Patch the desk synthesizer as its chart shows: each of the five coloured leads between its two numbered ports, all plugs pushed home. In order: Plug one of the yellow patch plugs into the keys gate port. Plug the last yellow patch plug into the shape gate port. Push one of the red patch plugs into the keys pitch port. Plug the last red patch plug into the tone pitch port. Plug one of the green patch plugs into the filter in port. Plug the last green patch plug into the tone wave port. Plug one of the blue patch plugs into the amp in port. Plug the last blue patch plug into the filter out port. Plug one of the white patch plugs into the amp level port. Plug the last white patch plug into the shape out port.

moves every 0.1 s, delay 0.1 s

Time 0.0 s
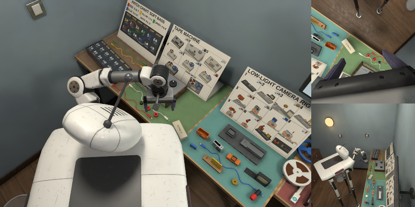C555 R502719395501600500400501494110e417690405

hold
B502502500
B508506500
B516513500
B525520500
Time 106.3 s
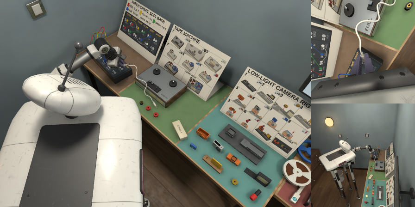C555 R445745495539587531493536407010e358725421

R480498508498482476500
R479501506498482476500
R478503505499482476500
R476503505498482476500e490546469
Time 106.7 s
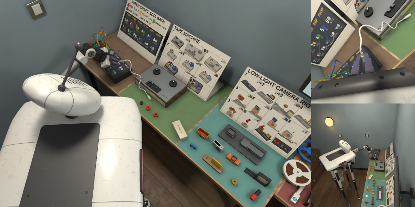C555 R437745498557571542529530409010e351741409

R476505506498483476500
R476506508498483477500
R475510513498483477500
R475513520498483477500
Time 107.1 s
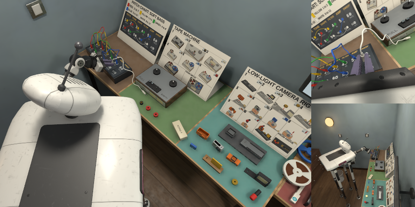C555 R426748501565552555558514419010e350759397

R480517525499486482500
R487518526499491488500
R495516520
R499512513500498498500
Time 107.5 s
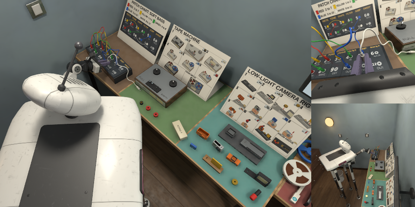C555 R420755511566540563569500428010e354769396

R501506506
hold
hold
hold
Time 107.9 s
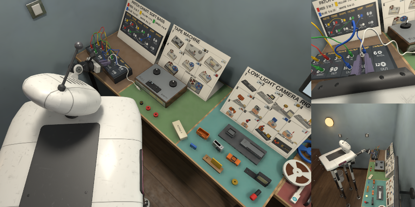C555 R420756512565540564570500429010e355770396

hold
hold
R493497495
R485494489
R475490482
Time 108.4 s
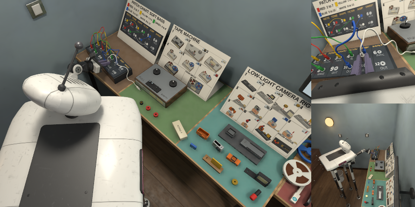C555 R418755510565540565570500429010e354770394

R471487478
R469485478
R472485480
R480489486
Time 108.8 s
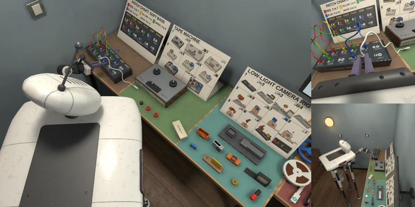C555 R406750501565539565570500429010e351769385

R490494492
R504501503
R515508512
R527514519
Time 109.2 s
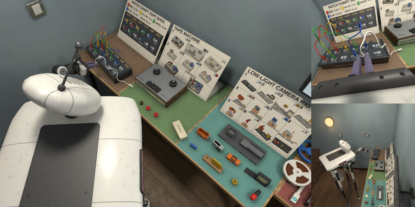C555 R406749501566540564570500428010e351769385

R532515523
R531514522
R524512518
R515509512
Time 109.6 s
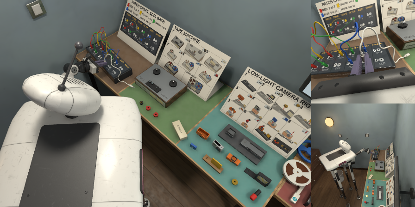C555 R418755510566540564570500428010e354770394

R508505508
R503502504
hold
R500500500
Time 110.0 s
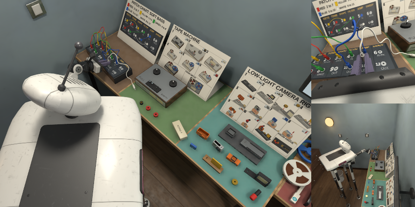C555 R420757512565540564570500429010e355770396

hold
hold
hold
hold
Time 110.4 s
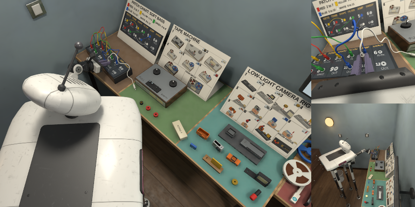C555 R420757512565540564570500429010e355770396

hold
R500507500499500501500
R500514500
R500514500499500501500
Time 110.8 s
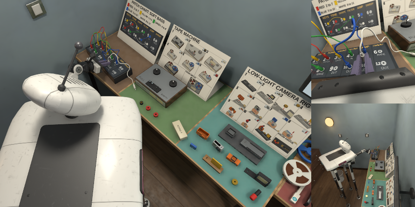C555 R420759512565541564570500429010e355771396

R500509500
R500507500
R500510500
R500515500
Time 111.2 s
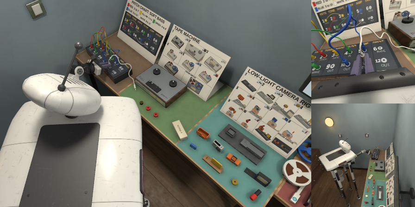C555 R420763512565541564570500429010e356772395

R500520500
R501517500
R501513501
R501512501
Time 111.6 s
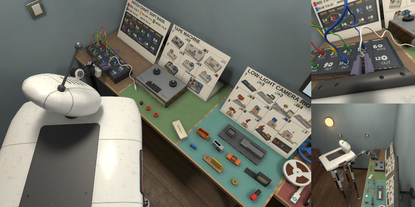C555 R420765512565538565570501429010e357776393

hold
hold
hold
hold
